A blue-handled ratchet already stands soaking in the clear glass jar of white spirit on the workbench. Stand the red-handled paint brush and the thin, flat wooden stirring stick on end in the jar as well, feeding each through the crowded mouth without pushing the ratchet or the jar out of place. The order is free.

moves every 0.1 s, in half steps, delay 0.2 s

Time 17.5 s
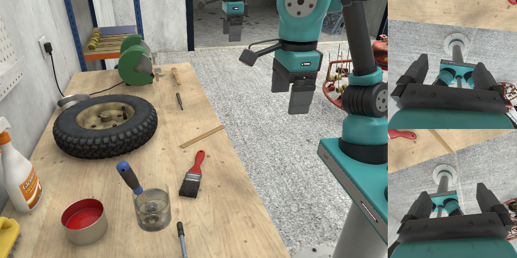C531 R532559492500600500494500600094 L548566383500600500493500600094

hold
L496504505
L488510514500502500500
L478518524499510498500
L470524533495520496493
L465528540494530495500
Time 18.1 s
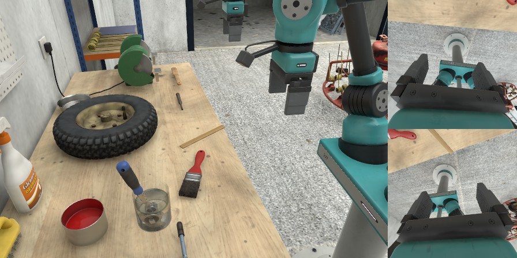C531 R532559492500600500494500600094 L546568385500600500496500600094

L463530541494534495496
L463530541494536495500
L463530541492536493496
L465530540492536493500
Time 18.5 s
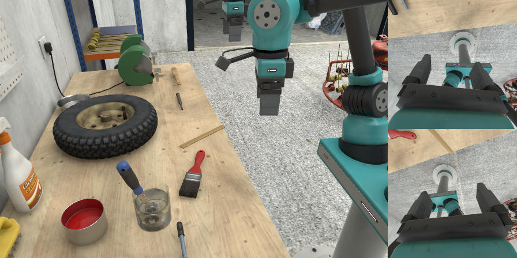C531 R532559492500600500494500600094 L539574393503600495517504598083

L465532540494536495495
L465532540494536495500
L465534540492536493496
L464534538492536496500
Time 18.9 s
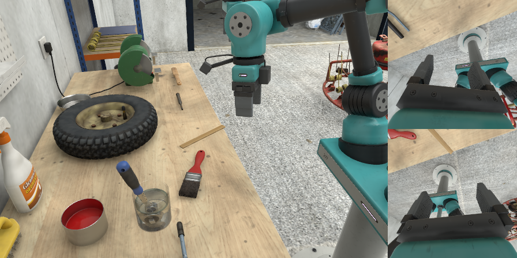C531 R532559492500600500494500600094 L531581402506599488544508589074

L465536537494536495496
L465536537494534495500
L466538538492536493495
L468538537492536493500
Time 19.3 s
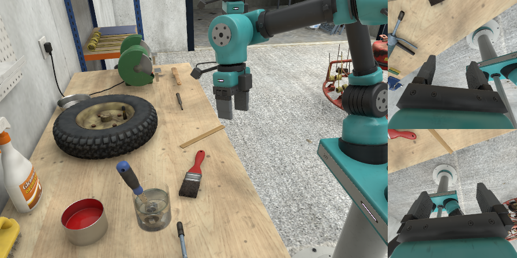C531 R532559492500600500494500600094 L523588410506598481567510573066

L467540536492536496496
L469542532494536495500
L469544532494536495496
L470546530494534495500
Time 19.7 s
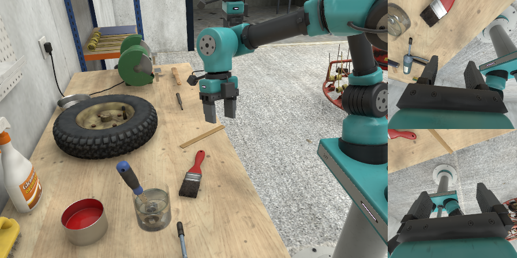C531 R532559492500600500494500600094 L514598419504596473587510548057

L472548532492536493500
L472550529492536493500
L475550527494536495500
L477552523492536496500
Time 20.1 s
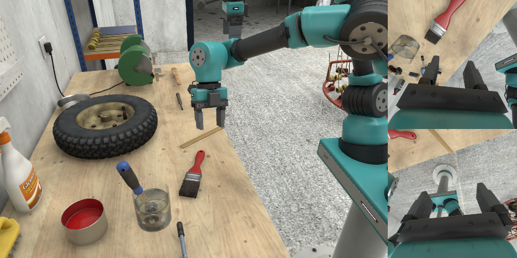C531 R532559492500600500494500600094 L509607425501595468596507525053

L478556524492536496500
L480558520494536495500
L484558515494536495500
L487566513494530495500
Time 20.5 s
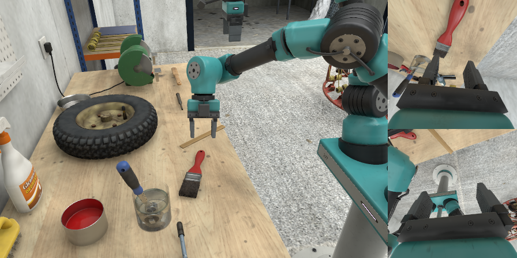C531 R532559492500600500494500600094 L503619430495593463600504498053

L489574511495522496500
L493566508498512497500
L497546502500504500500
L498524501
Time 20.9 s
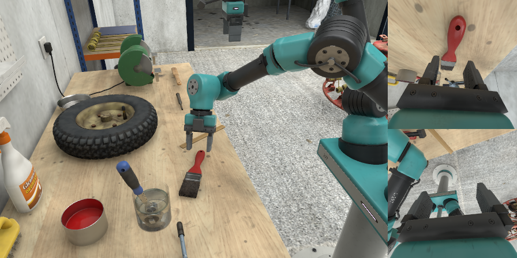C531 R532559492500600500494500600094 L501634433491591460597500477053

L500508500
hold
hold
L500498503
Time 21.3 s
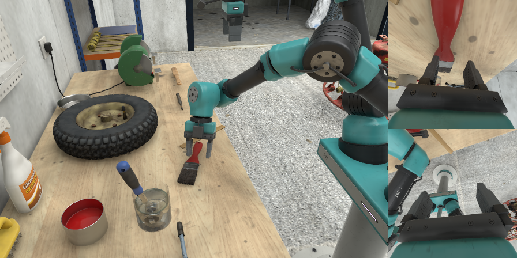C531 R532559492500600500494500600094 L500639433490591460597500477053

L499494508
L499488518
L496482538
L494482555
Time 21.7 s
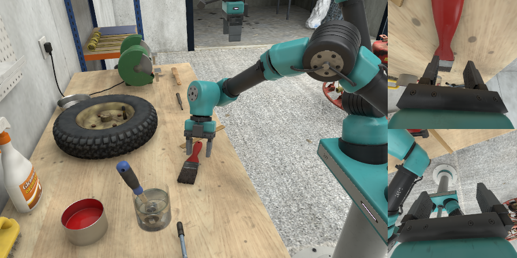C531 R532559492500600500494500600094 L500638435490591461597500477053

L496494564
L495508559500502500500
L496518541
L499520516
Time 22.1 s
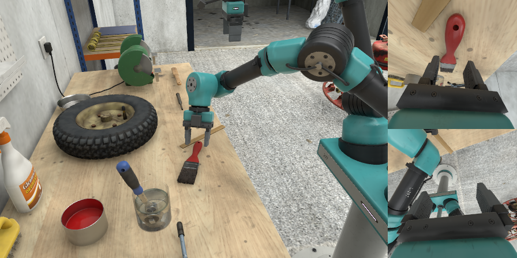C531 R532559492500600500494500600094 L499636446490591460597500477053

L501512504
hold
hold
hold
